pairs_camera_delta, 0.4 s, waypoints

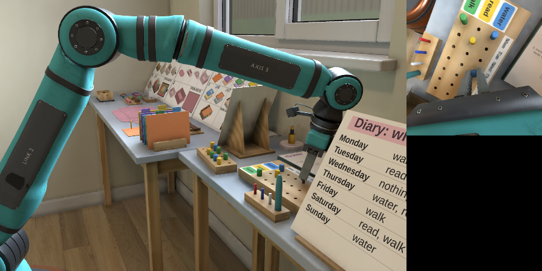R 254 94 910, -23 89 39, 42 -26 87, 12. Camera 404, -2 -96 -28

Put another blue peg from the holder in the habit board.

position x=+0 y=+9 z=+3 grip=-12
